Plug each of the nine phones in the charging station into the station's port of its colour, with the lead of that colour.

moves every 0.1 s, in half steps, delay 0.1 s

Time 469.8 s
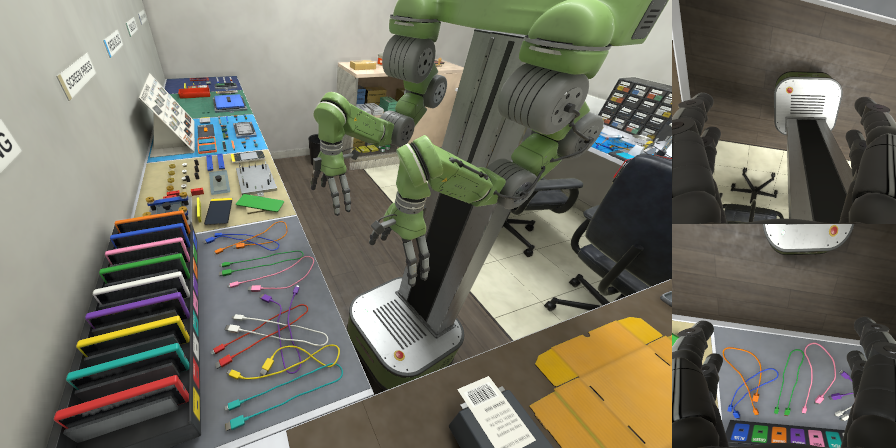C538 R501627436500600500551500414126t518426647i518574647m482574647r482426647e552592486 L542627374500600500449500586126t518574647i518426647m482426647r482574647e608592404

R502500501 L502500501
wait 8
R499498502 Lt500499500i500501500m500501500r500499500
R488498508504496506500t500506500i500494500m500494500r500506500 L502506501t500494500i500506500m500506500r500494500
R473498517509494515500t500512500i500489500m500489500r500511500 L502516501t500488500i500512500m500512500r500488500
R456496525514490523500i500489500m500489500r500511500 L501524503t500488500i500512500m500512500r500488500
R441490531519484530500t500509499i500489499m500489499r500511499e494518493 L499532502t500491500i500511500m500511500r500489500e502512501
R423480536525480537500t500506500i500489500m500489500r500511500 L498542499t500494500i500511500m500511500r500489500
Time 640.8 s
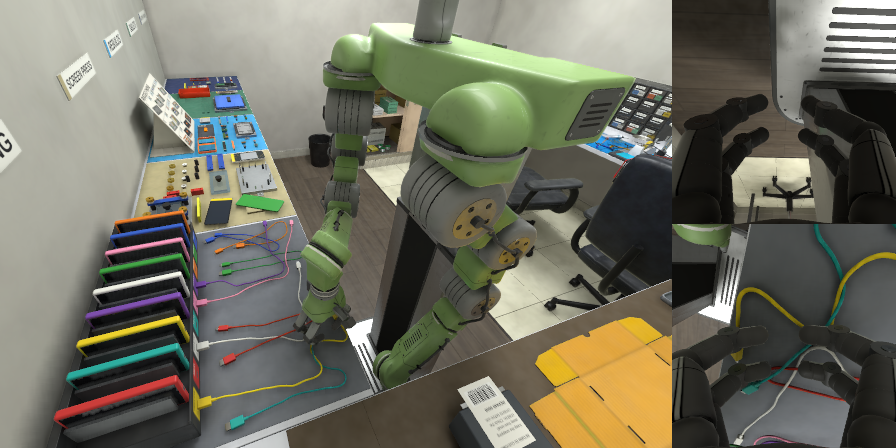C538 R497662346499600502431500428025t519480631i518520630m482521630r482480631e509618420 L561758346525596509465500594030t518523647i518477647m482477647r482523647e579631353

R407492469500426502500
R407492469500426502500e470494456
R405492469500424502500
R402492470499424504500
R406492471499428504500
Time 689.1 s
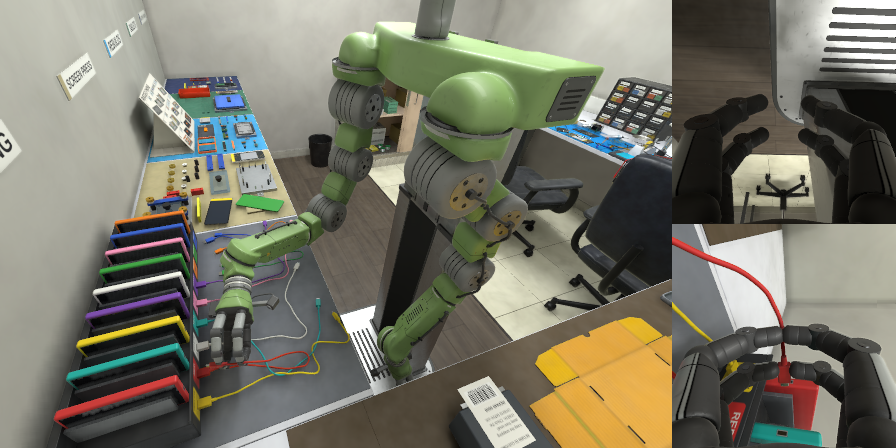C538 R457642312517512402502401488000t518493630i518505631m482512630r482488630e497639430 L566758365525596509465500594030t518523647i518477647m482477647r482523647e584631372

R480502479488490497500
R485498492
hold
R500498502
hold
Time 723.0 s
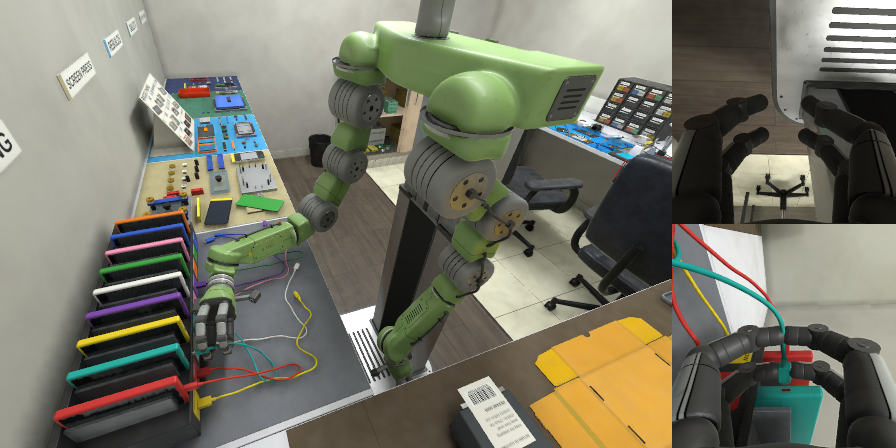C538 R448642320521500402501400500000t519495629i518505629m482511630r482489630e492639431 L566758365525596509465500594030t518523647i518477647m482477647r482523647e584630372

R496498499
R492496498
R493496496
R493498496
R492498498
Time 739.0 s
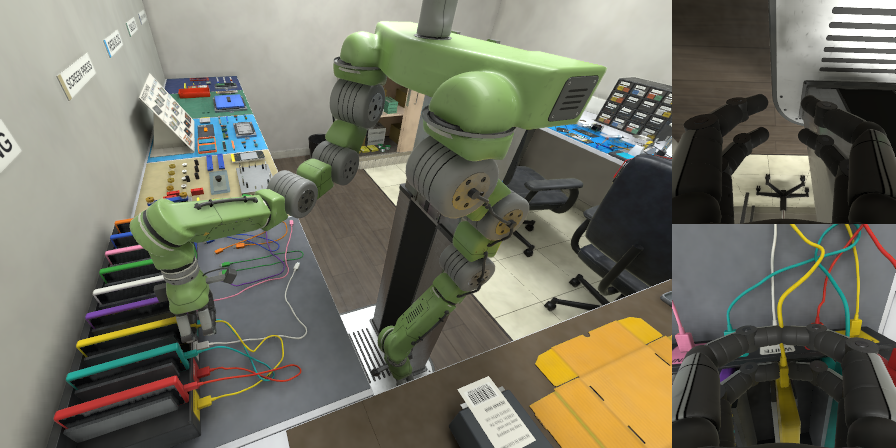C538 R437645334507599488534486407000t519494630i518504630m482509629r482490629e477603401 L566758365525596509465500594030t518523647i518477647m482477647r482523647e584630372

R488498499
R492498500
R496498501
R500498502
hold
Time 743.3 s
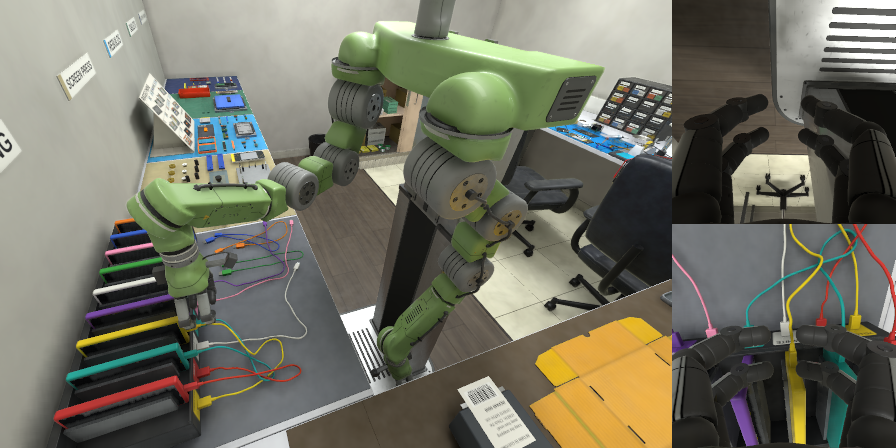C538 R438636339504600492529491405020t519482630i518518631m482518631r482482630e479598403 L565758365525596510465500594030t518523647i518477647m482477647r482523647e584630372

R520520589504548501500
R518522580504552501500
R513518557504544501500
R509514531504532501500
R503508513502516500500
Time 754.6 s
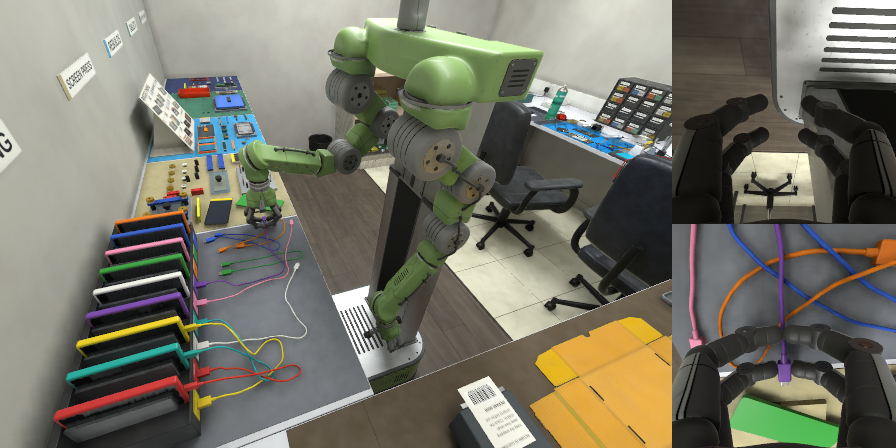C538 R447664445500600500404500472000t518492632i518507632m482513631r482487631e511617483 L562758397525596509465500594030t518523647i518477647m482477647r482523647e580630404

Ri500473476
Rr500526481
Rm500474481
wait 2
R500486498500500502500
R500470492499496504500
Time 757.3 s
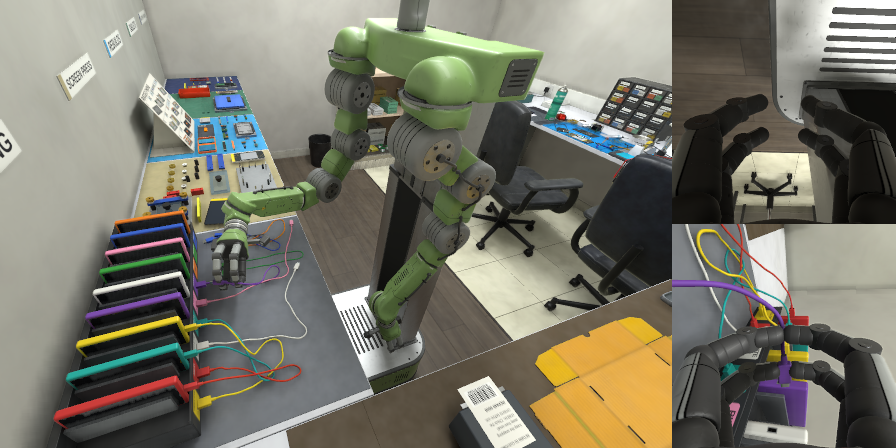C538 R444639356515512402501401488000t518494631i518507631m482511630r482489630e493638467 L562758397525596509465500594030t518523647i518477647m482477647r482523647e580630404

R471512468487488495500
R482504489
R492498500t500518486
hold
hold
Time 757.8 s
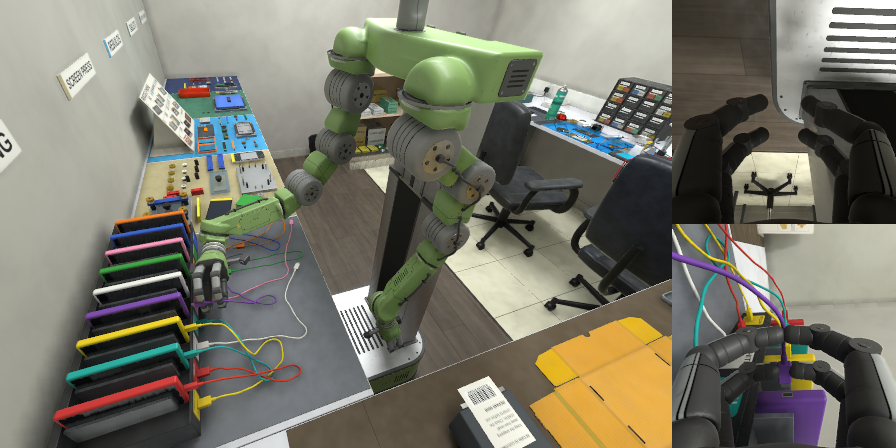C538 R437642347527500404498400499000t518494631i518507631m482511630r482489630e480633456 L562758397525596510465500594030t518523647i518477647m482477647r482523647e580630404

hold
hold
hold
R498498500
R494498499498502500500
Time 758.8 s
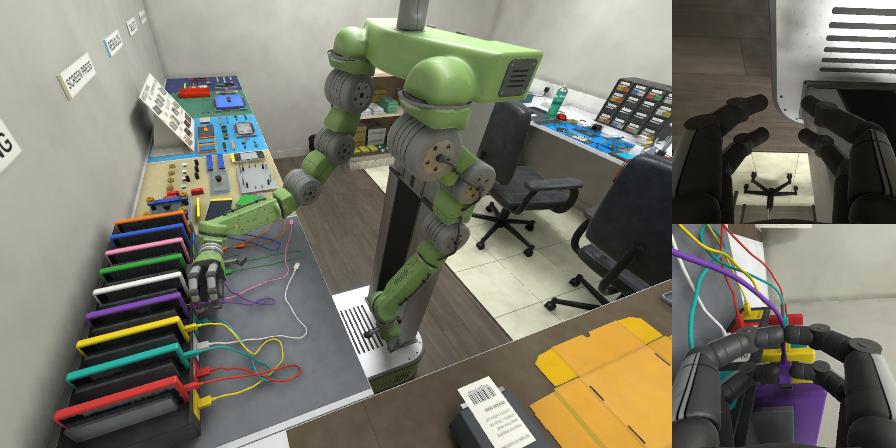C538 R435642347525499403498400500000t518494631i518507631m482511630r482489630e478632456 L562758397525596510465500594030t518523647i518477647m482477647r482523647e580630404

R492498498
R490498500
R486498499
R482498498498500500500
R479498495
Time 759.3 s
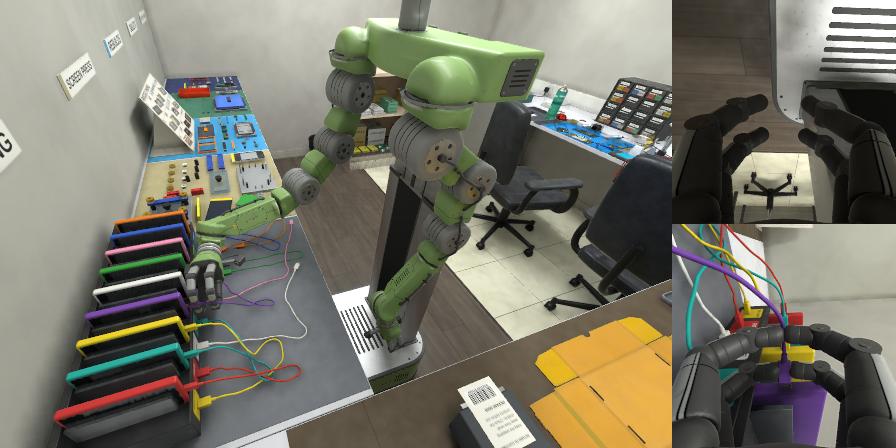C538 R434642346525499403498400500000t518494631i518507631m482511630r482489629e477631455 L563758397525596509465500594030t518523647i518477647m482477647r482523647e580630404

R477498494
R472498495r500525482
hold
R494504499
hold
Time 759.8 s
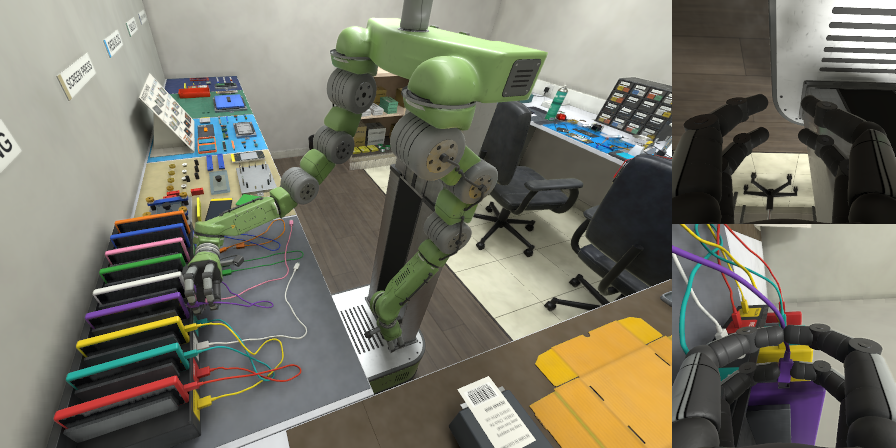C538 R433642346525499403499400501000t518494631i518507631m482512630r482489629e475630453 L563758397525596509465500594030t518523647i518477647m482477647r482523647e580630404

hold
R489502502
hold
hold
R478502499
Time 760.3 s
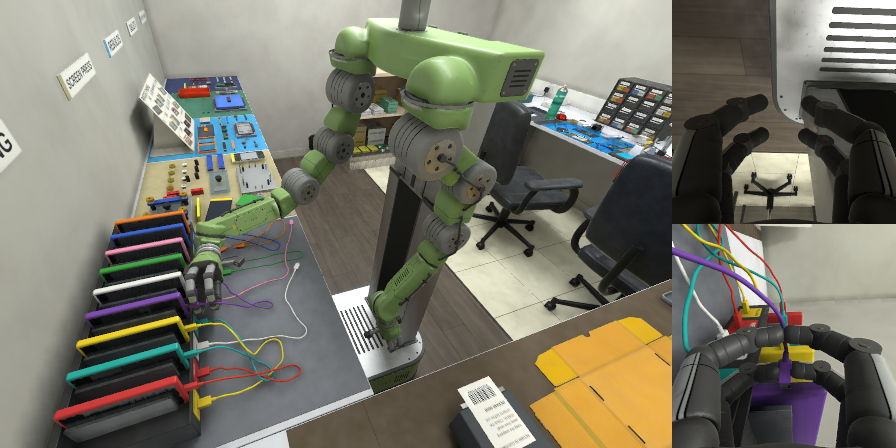C538 R434642346525499403499400501000t518494631i518507631m482512630r482489629e476631454 L562758397525596509465500594030t518523647i518477647m482477647r482523647e580630403

R466500498
R461500499
R461502499
Rm500473479
hold
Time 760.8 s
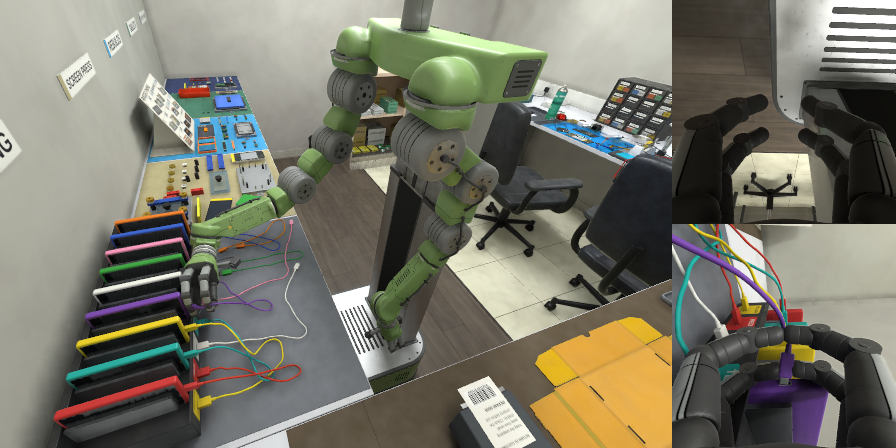C538 R432642344526499403498400501000t518494631i518507631m482512631r482490630e473628452 L563758397525596510465500593030t518523647i518477647m482477647r482523647e581630404

R478500507
R484500508
R487500509r500525481
R491500512i500473477
R491500512
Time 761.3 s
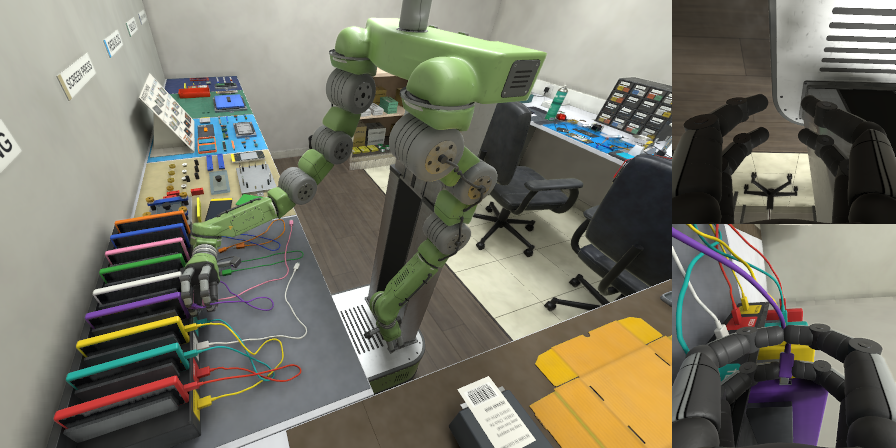C538 R432642345525499403498400501000t518494631i518507631m482512631r482489630e474629453 L562758396525596510465500594030t518523647i518477647m482477647r482523647e580630403

hold
hold
R494500509
R500500510
R509500514500500498500
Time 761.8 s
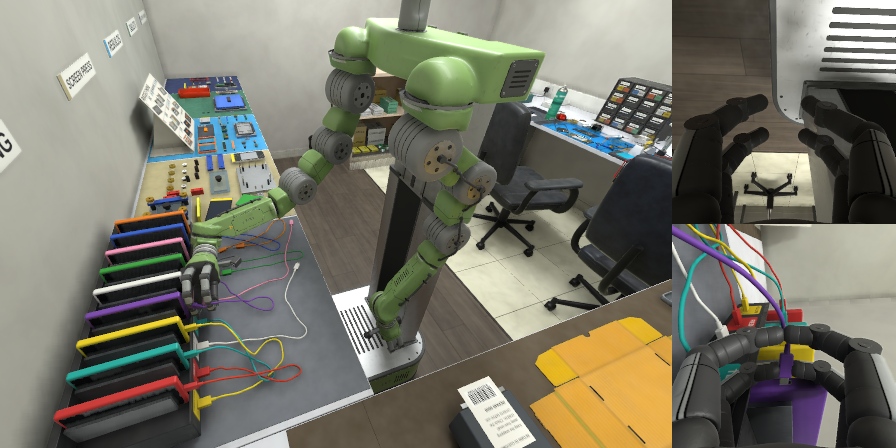C538 R432642345526499403498400501000t518494631i518507631m482512631r482489630e475630453 L562758396525596510465500594030t518523647i518477647m482477647r482523647e580630403

R517500514
R520498509
R517498504
R510498502
hold
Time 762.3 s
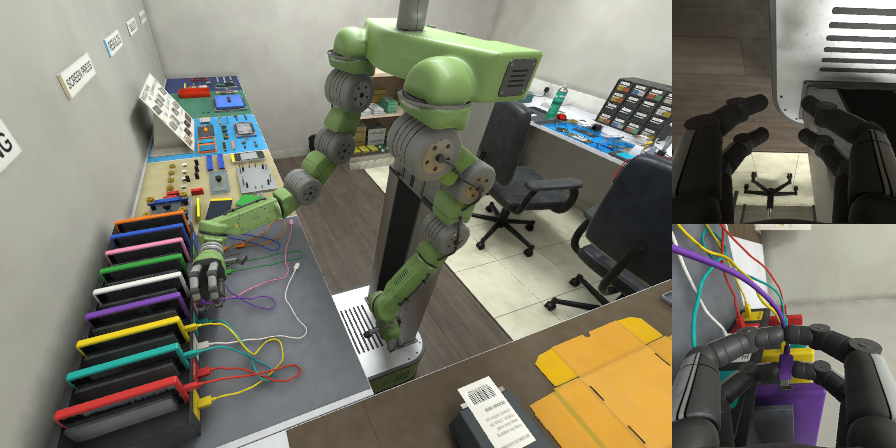C538 R435642348526499403497400500000t518494631i518507631m482512631r482489629e478632456 L562758397525596509465500594030t518523647i518477647m482477647r482523647e580630404

hold
hold
hold
hold
R506498501
hold
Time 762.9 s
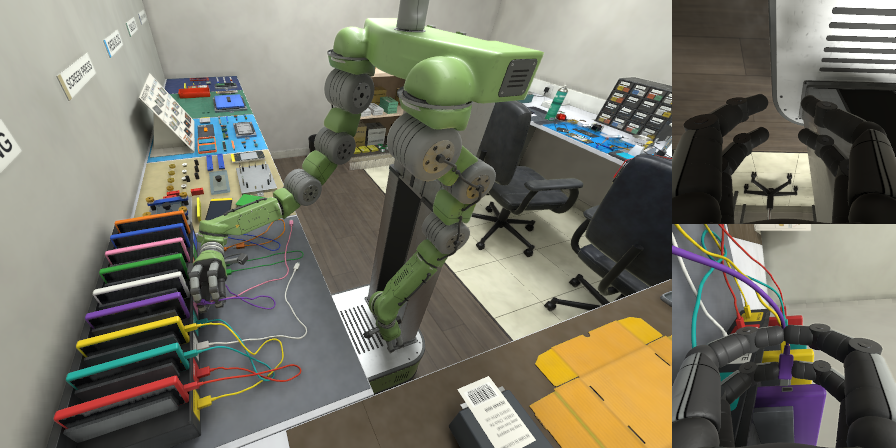C538 R436642348526499403497400501000t518494631i518507631m482512631r482489629e479632456 L562758397525596510465500594030t518523647i518477647m482477647r482523647e580630404

hold
hold
R501492502506500501500
R501484502514500503500
R502474500525500508500
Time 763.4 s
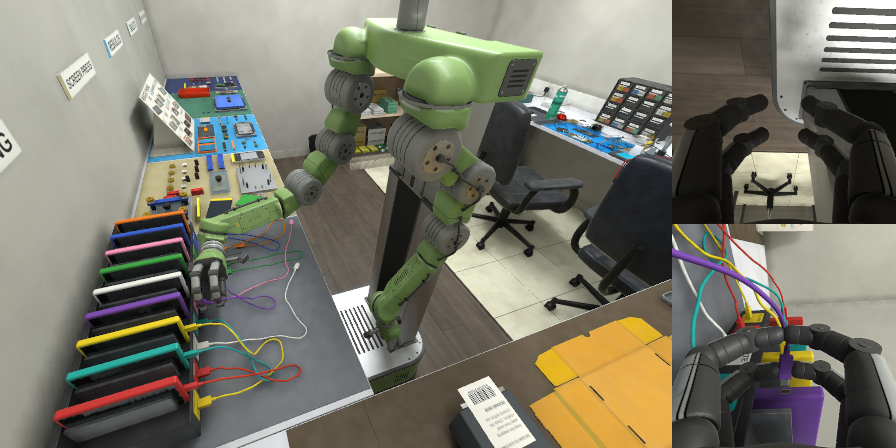C538 R436641348526502403498400497000t518494631i518507631m482512631r482489629e479633456 L562758397525596510465500594030t518523647i518477647m482477647r482523647e580630403

R502466500536498511500
R502460500542498512500
R504462501545498511500
R512470503545498511500
R521478505547498511500
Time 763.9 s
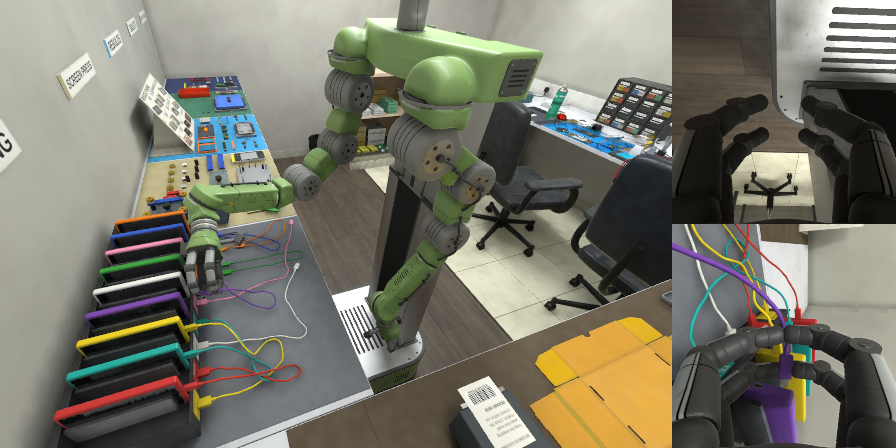C538 R437633348525538411508407463000t518494631i518507631m482512631r482489629e478627454 L562758397525596510465500594030t518523647i518477647m482477647r482523647e580630403

R537494507547496509500
R551508508545494509500
R557518510545494509500
R555520511547494509500
R553520511548494507500
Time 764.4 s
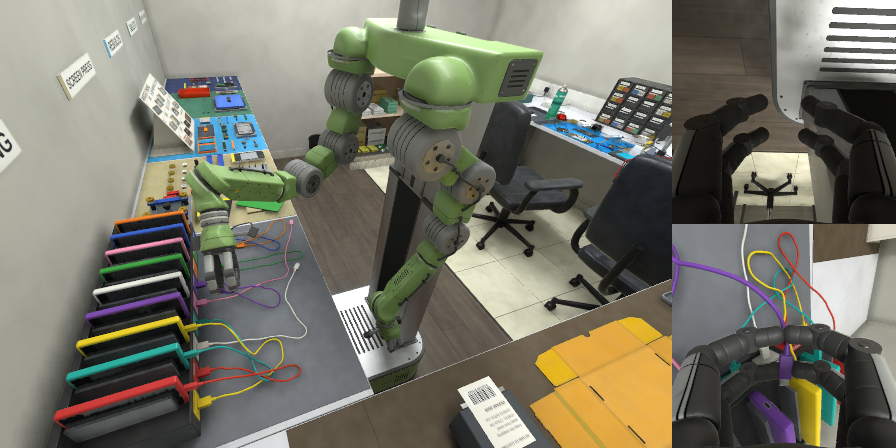C538 R448636351523573436517432429000t518494631i518507631m482512631r482489629e480619446 L562758397525596510465500594030t518523647i518477647m482477647r482523647e580630403

R550522508545492509500
R546526507545492509500
R543532508545492509500
R537544507545490511500
R530558505543490510500
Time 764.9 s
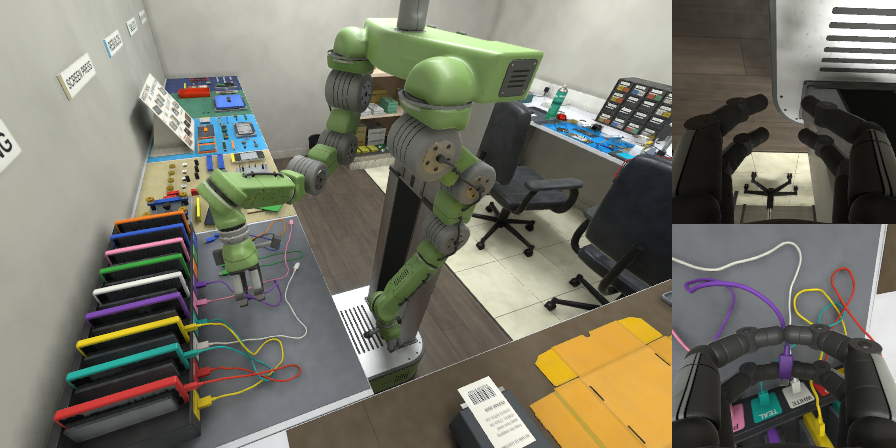C538 R460644354519595474527469409000t518494631i518507631m482512631r482489629e484609435 L562758397525596510465500594030t518523647i518477647m482477647r482523647e580630403

R519574505539492509500
R514582503533494508500
R507574504523496506500
R503556503511498505500
R501536502
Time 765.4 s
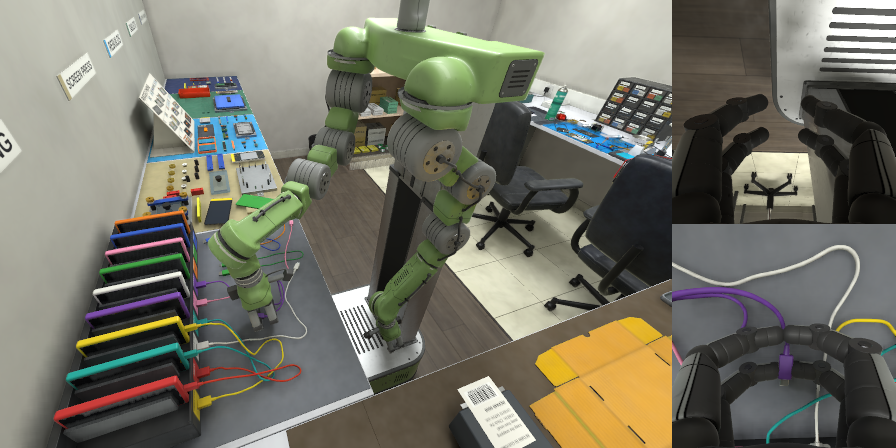C538 R464664355513599505534500406000t518494631i518507631m482512631r482489629e487605423 L562758396525596510465500594030t518523647i518477647m482477647r482523647e580630403

R501520502500500500500
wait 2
Rm500473480
hold
Rr500525482
Rt500512490i500481484m500480486r500518488
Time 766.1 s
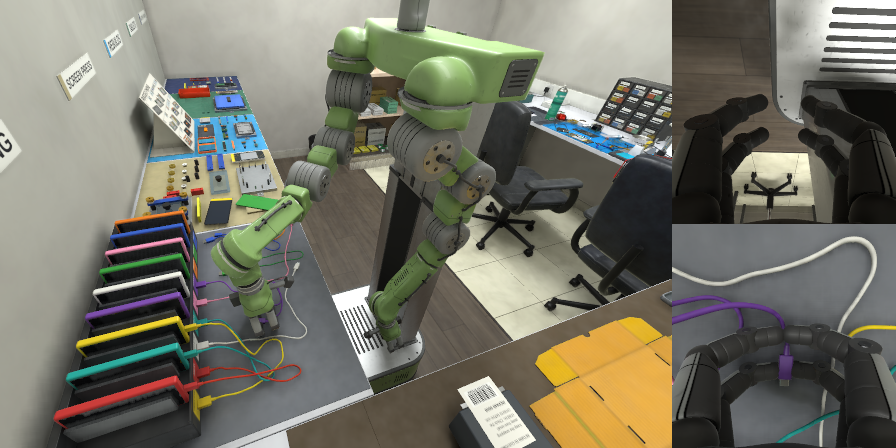C538 R464668355512599506534501406000t518494631i518507631m482512631r482489629e487606422 L562758397525596510465500594030t518523647i518477647m482477647r482523647e580630403

Rt500499496i500497494m500494495r500505496
Rt500490500i500510499m500505500r500494501
Rt500488500i500512500m500506500r500492501
Rt500488502i500514502m500506500r500492502
Rt500495501i500507501r500495501
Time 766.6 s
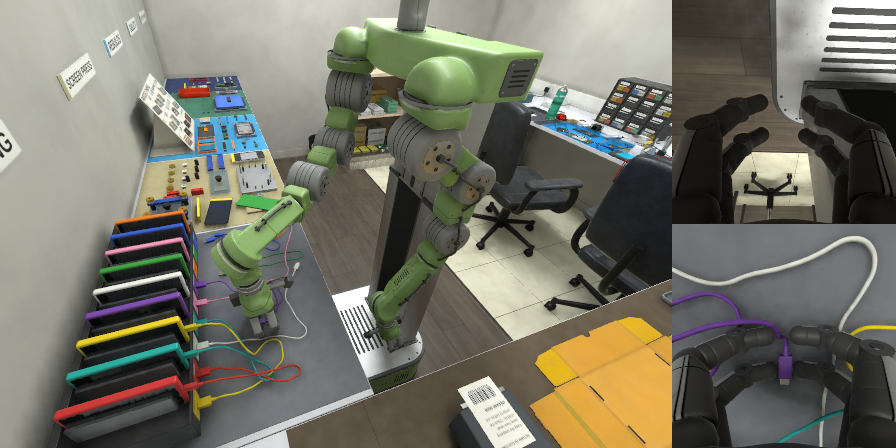C538 R464668355512599506534501406015t518484630i518515630m482516631r482484630e487606423 L562758396525596510465500594030t518523647i518477647m482477647r482523647e580630403

Rt500499500i500502500m500501500r500499500
Rt500502500i500499500
Rr500501500
hold
R501496502
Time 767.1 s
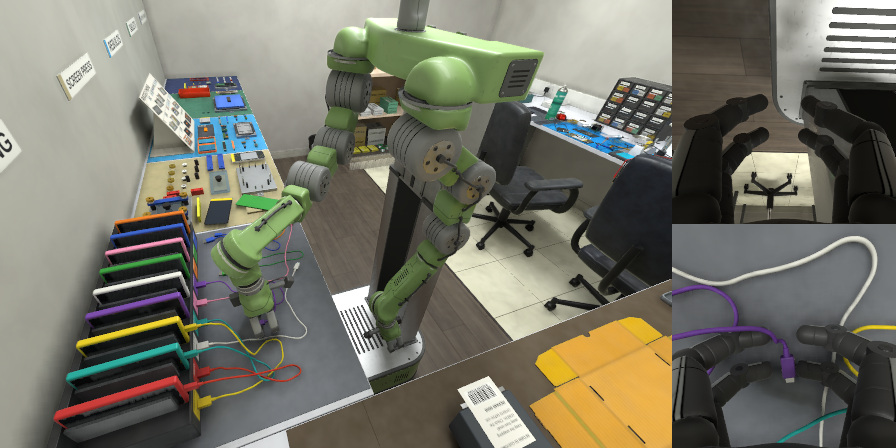C538 R464668355512599505534501406020t518482631i518518631m482518631r482482631e487606423 L562758397525596510465500594030t518523647i518477647m482477647r482523647e580630403

hold
R501492502
R502486500500500502500
R502478500497502505500
R506474501496504509500
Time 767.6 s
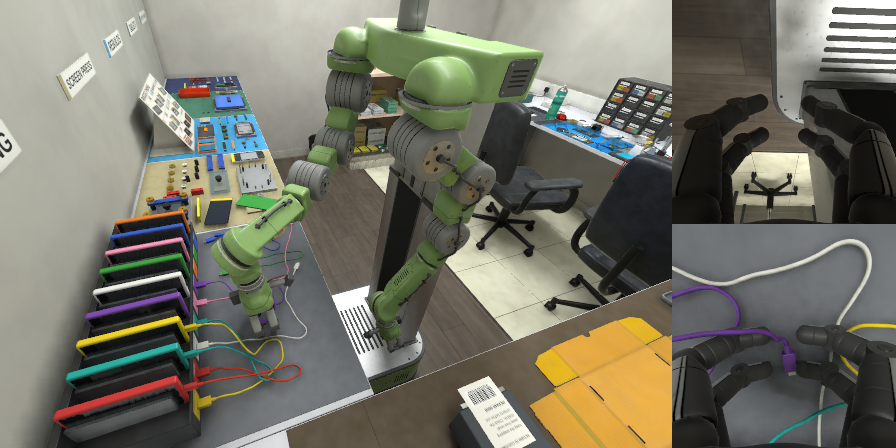C538 R464666355511599505534501406020t518482631i518518631m482518631r482482631e487606423 L562758397525596510465500594030t518523647i518477647m482477647r482523647e580630403

R509478504494508515500
R512484503493510519500
R510492502494508517500
R506496501495506513500
hold
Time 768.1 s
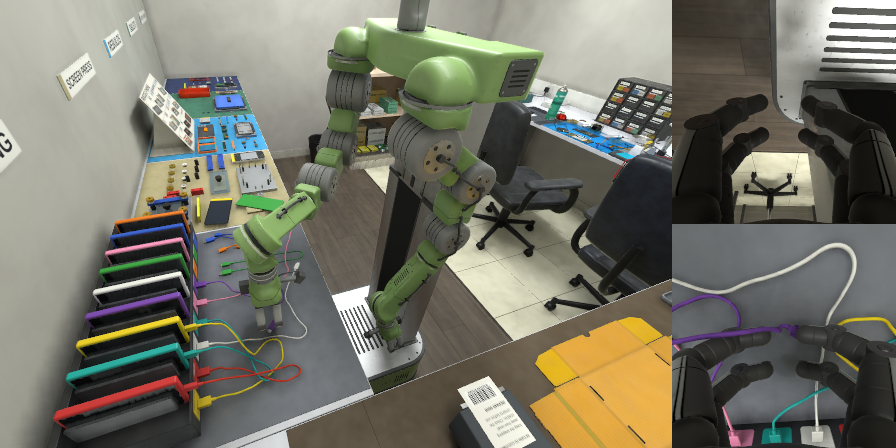C538 R466662355497600499528500404020t518482631i518518631m482518631r482482631e492610427 L562758397525596510465500594030t518523647i518477647m482477647r482523647e580630403

hold
hold
hold
hold
hold
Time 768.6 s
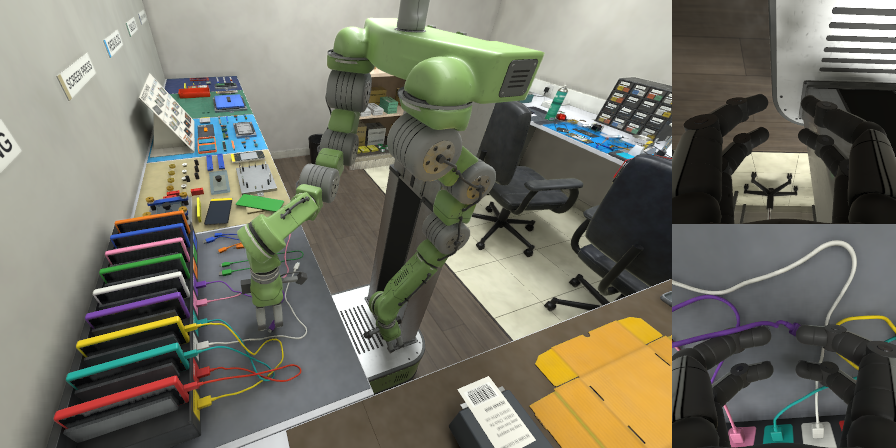C538 R466662355496600499527500404020t518482631i518518631m482518631r482482631e493611428 L562758397525596510465500594030t518523647i518477647m482477647r482523647e580630403

hold
hold
hold
hold
hold
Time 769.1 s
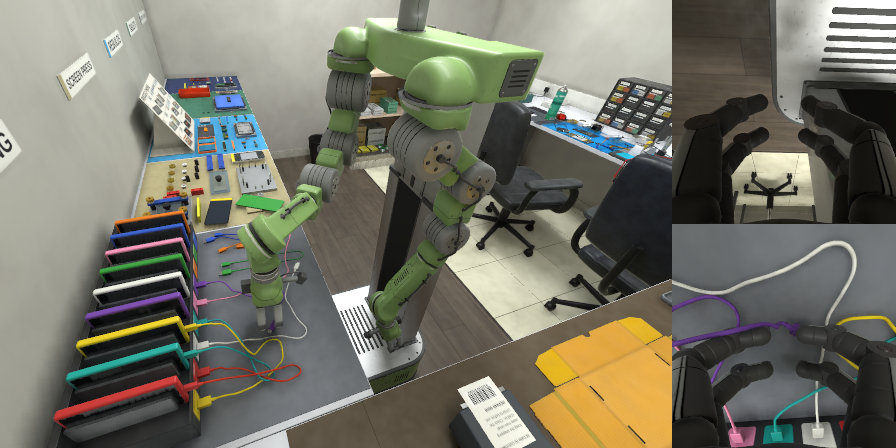C538 R466662355496600499527500404020t518482631i518518631m482518631r482482631e493611428 L562758397525596510465500594030t518523647i518477647m482477647r482523647e580630403

hold
R497498503
R491498502
R483498502
R479498503
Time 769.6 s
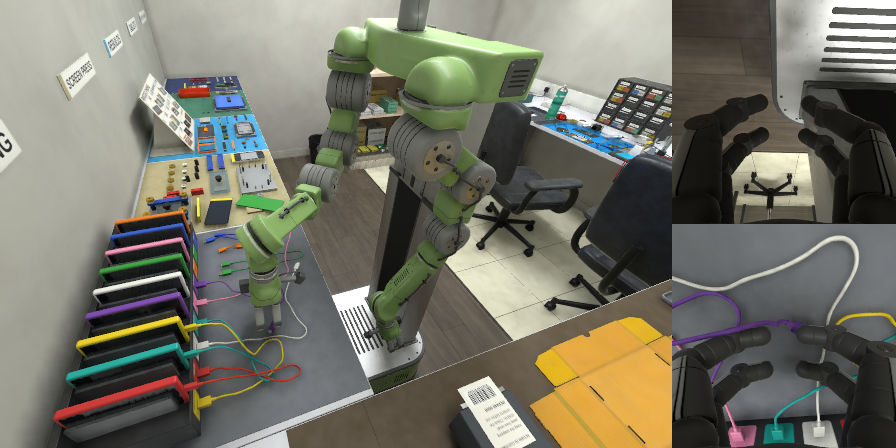C538 R465662355496600499527500404020t518482631i518518631m482518631r482482631e493610428 L562758397525596510465500594030t518523647i518477647m482477647r482523647e580630403

R481496504
R487498503
hold
R500498502
hold
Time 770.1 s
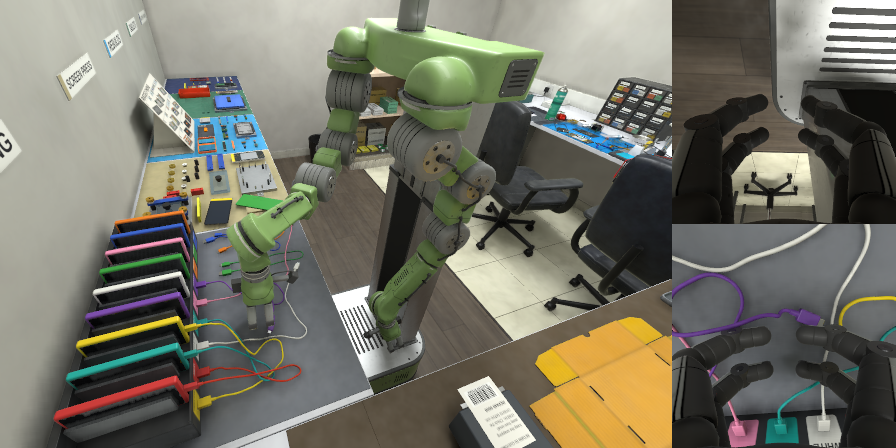C538 R461662355496600499527500404020t518482631i518518631m482518631r482482631e491610427 L562758397525596510465500594030t518523647i518477647m482477647r482523647e580630403

hold
hold
hold
hold
hold
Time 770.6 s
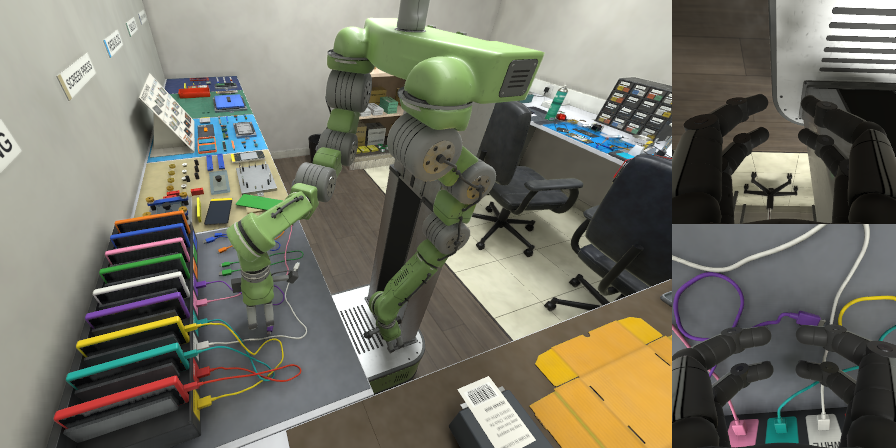C538 R461661355496600499527500404020t518482631i518518631m482518631r482482631e491610427 L562758397525596510465500594030t518523647i518477647m482477647r482523647e580630403

hold
hold
hold
R503498503500490500500
R505496505500476500500
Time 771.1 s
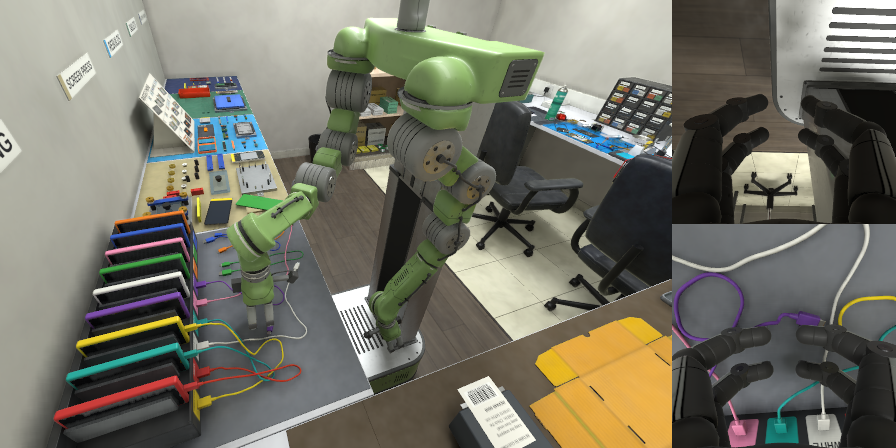C538 R461661355496600499528500404020t518482631i518518631m482518631r482482631e491610427 L562758397525596510465500594030t518523647i518477647m482477647r482523647e580630403

R510496509500458500500
R512496509500440500500
R514494510500428500500
R515492508500422500500
R513492507500420500500
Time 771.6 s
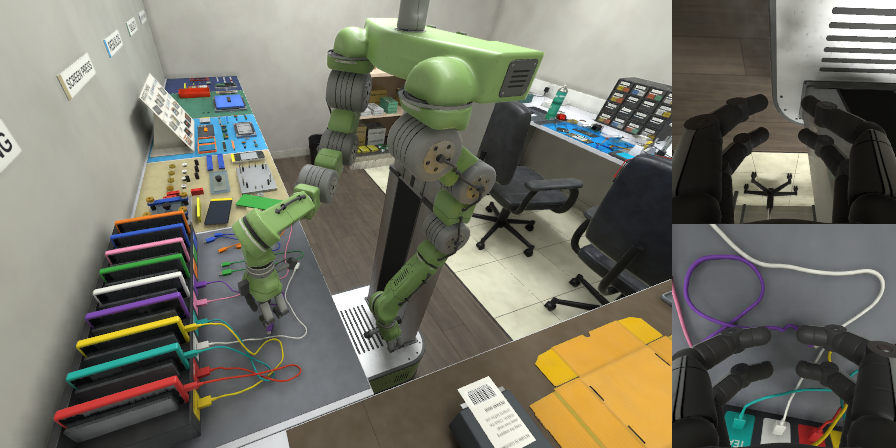C538 R464660357497600497571500430020t518482631i518518631m482518631r482482631e492612429 L562758397525596510465500594030t518523647i518477647m482477647r482523647e580630403

R511492507500422500500
R511494505500426500500
R509496504500432500500
R506496501500450500500
R504496501500468500500
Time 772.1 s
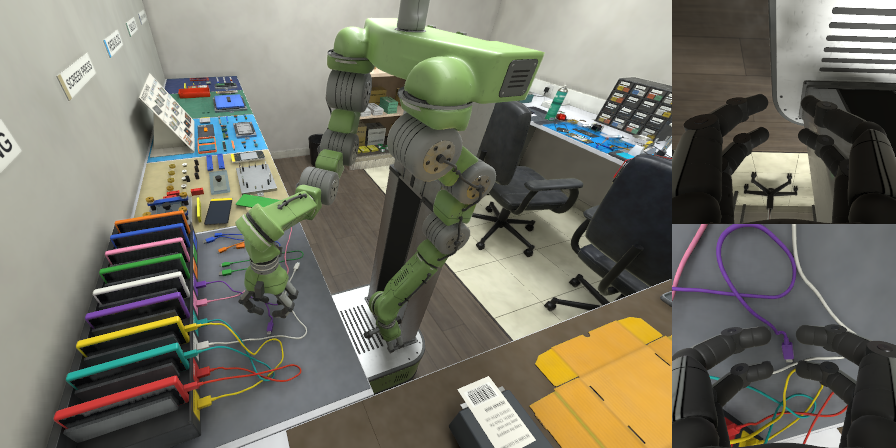C538 R467659357500600496600500490020t518482631i518518631m482518631r482482631e493614430 L562758397525596510465500594030t518523647i518477647m482477647r482523647e580630403

R502496500500484500500
Re500514498
hold
hold
R500506502500496500500t500497500i500503500m500503500r500497500
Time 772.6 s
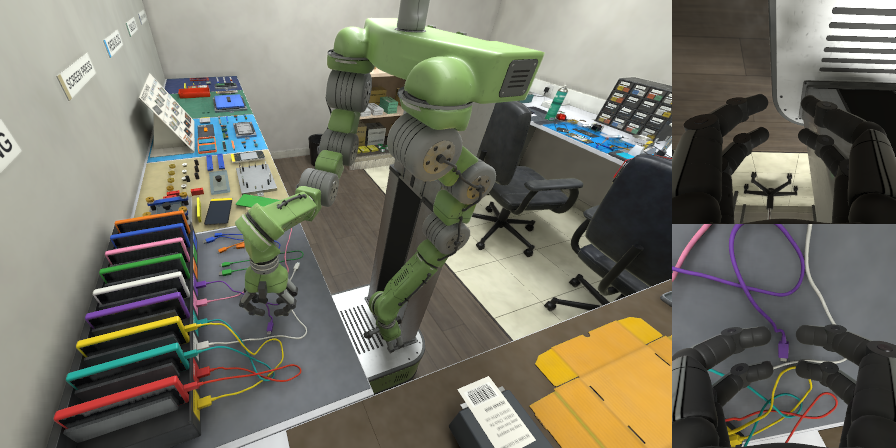C538 R467658357500600496600500500020t518482631i518518631m482518631r482482631e493615430 L562758397525596510465500594030t518523647i518477647m482477647r482523647e580630403

R500514500500492500500t500496500i500504500m500504500r500496500
R499524498500488500500
R497530497502486500500
R497532497500488500500
R499530498500492500500
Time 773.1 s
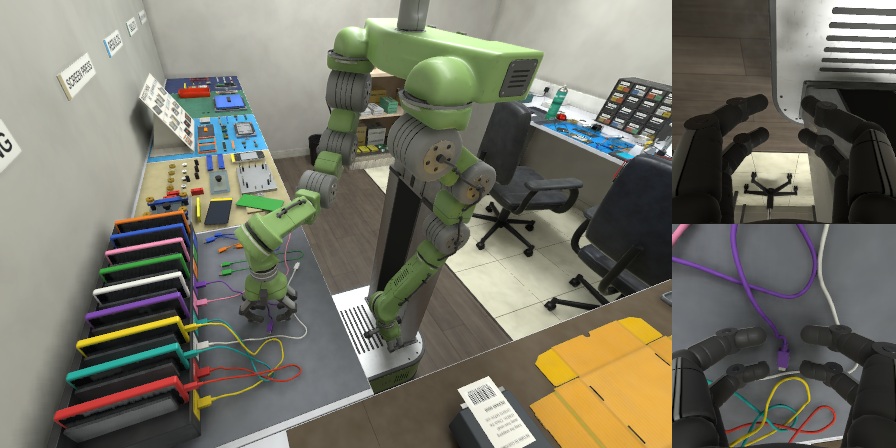C538 R467664356500600497600500510027t518478631i518522631m482522631r482478631e493617429 L562758397525596510465500594030t518523647i518477647m482477647r482523647e580630403

R500522500500496502500
R501514502
R501508504
hold
hold
Rt500507500i500495500m500495500r500505500
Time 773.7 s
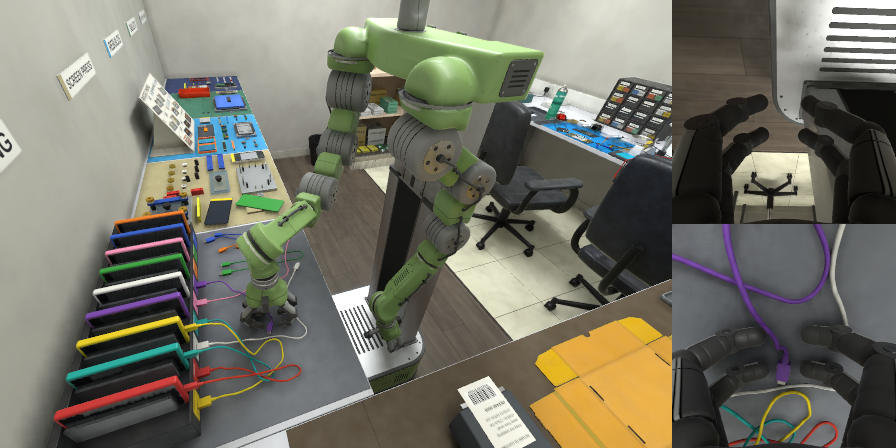C538 R466669356500600497599501513028t518478631i518522630m482522631r482478631e493618429 L562758397525596510465500594030t518523647i518477647m482477647r482523647e580630403

hold
Rm500495500r500505500
Ri500495500m500495500r500505500
Rt500501500i500495500m500495500r500505500
Rt500502500m500495500r500505500
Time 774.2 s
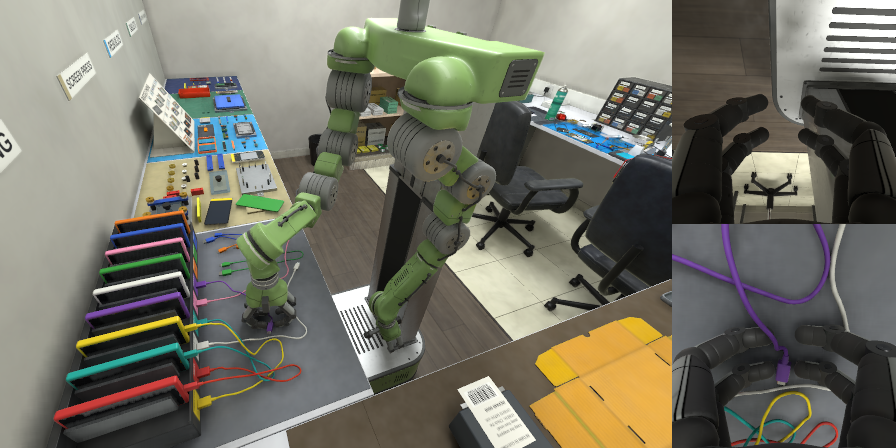C538 R466669356500600497599501513015t518485630i518516630m482516631r482484631e493619429 L562758397525596510465500594030t518523647i518477647m482477647r482523647e580630403

Rt500503500i500495500m500495500r500505500
Ri500495500m500499500r500501500
Rt500503500
R500500502t500504500i500495500m500500499
Ri500495500r500500499
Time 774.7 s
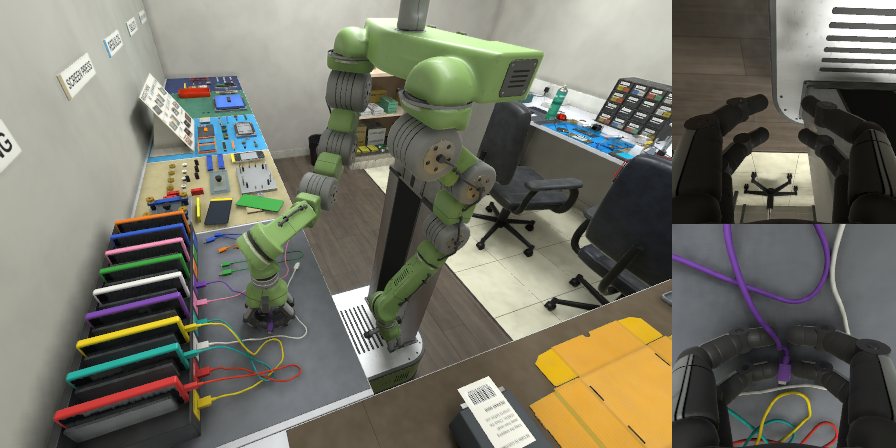C538 R466669356500600497599501513005t518489630i518510630m482514631r482486631e493619429 L562758397525596510465500594030t518523647i518477647m482477647r482523647e580630403

Rt500504500
Rt500504500i500496500
Ri500495500
Rt500504500
Ri500495500
Rt500505500i500494500
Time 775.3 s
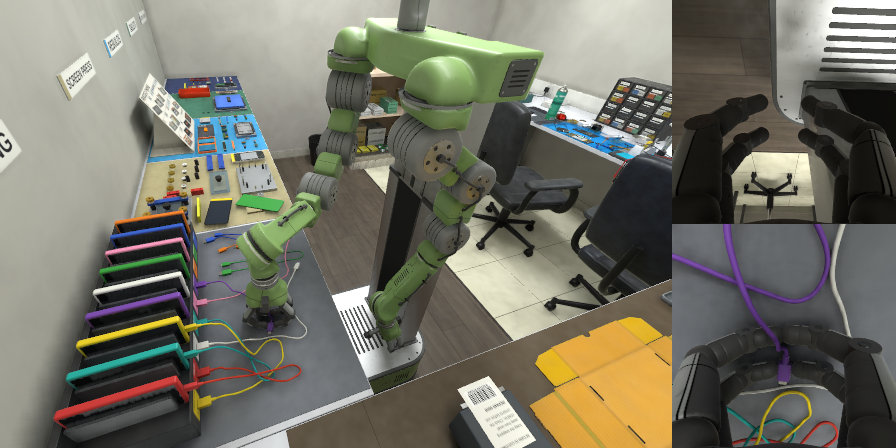C538 R466669356500600497599501513000t518493631i518506631m482514631r482486631e493618429 L562758397525596510465500594030t518523647i518477647m482477647r482523647e580630403

hold
Rt500505499
Rt500504498i500497498
Rt500508493i500487490m500489494r500511494
Rt500514488i500477482m500480487r500520487
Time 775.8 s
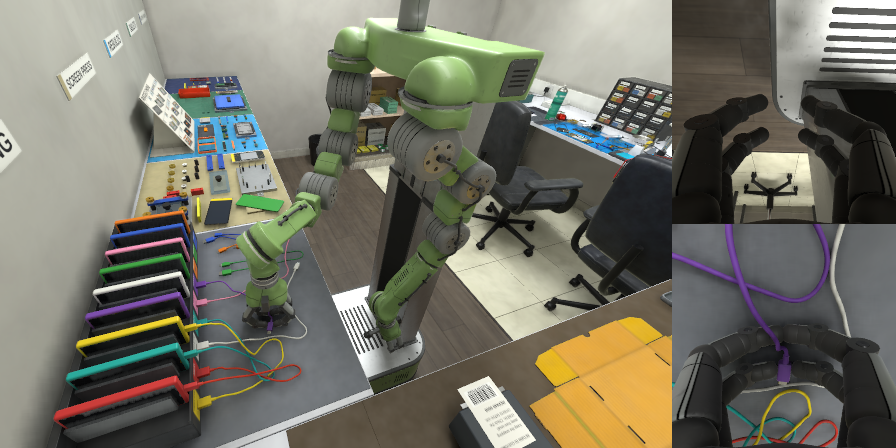C538 R466668356500600497599501513000t518494633i518506633m482514631r482486631e493618429 L562758397525596510465500594030t518523647i518477647m482477647r482523647e580630403

Rt500519484i500471475m500474481r500526481
hold
Rt501518485
Rr500524483
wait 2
Ri500473477
